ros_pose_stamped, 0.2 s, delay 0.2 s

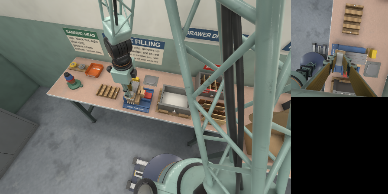R 432 424 134, 0 -1 -100, 100 -1 0, 24. Camera 47 226 761, 51 12 -85, 23 -97 0
pose: {position: {x: 0.4320, y: 0.4241, z: 0.1339}, orientation: {x: 0.711, y: 0.704, z: -0.002, w: 0.006}}
gripper: {position: 0.0245}

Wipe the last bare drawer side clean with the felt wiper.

pose: {position: {x: 0.4627, y: 0.4401, z: 0.1497}, orientation: {x: 0.678, y: 0.735, z: 0.002, w: 0.001}}
gripper: {position: 0.0115}
